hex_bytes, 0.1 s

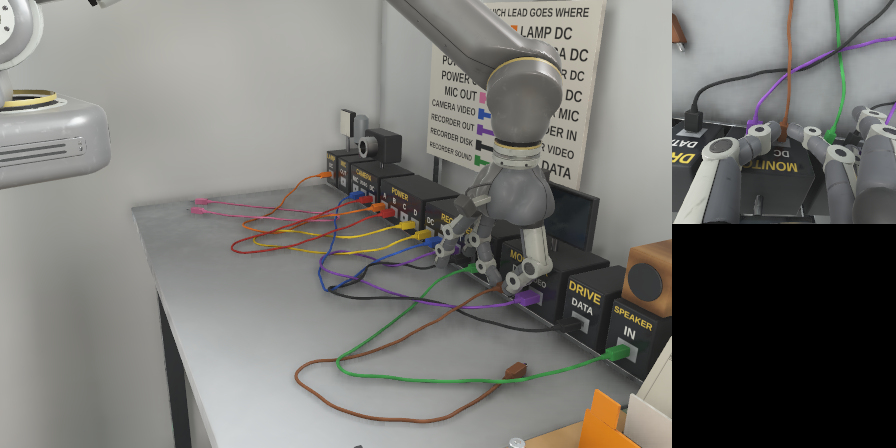R 239 356 762, 3 100 9, -53 -6 84, 6, tips 0 -16 174, 30 97 175, 0 14 177, -30 100 175. Base. Camera 1267, 0 34 94, 100 0 0

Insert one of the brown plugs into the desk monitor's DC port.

7EF7FD8017FE7FF7E1FFF800800800800800800800800800800800800800800800
